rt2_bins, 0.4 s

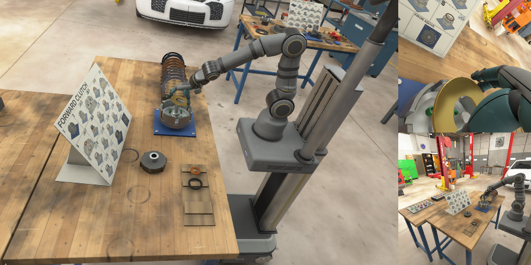R 472 -80 1016, -1 1 -100, 85 -53 -1, 81, tips 14 -1 105, 20 105 96, 4 88 106. Base. Camera 590 887 1660, -18 -75 -63, -98 9 17

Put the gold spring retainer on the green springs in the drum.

0 130 111 95 128 128 132 32 128 128 128 128 128 128 128 128 128 128 128 128
